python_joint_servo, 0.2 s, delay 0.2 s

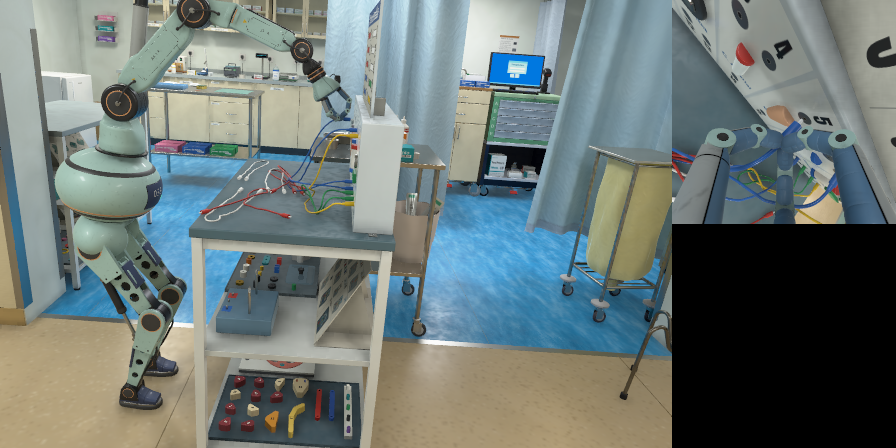R joints -1 25 79 -5 32 67, 693 4 1113, 59 -3 -81, 36 -89 29, 1, tips 0 -10 134, 4 3 130, -9 6 134. Torso joints 274. Base. Camera 658 -1708 1336, 2 94 -33, 100 0 7
arm.servo_j([-0.021, 0.444, 1.372, -0.079, 0.562, 1.176])
arm.gripper.move(0.001)
arm.move_thumb(0.000, -0.010, 0.134)
arm.move_index(0.004, 0.003, 0.130)
arm.move_middle(-0.009, 0.006, 0.134)
torso.move(0.274)
base.move(0.000, 0.000, 0.000)

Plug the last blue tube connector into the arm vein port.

arm.servo_j([-0.008, 0.471, 1.349, -0.067, 0.571, 1.153])
arm.gripper.move(0.000)
arm.move_thumb(0.000, -0.002, 0.128)
arm.move_index(-0.002, 0.000, 0.126)
arm.move_middle(0.002, -0.002, 0.125)
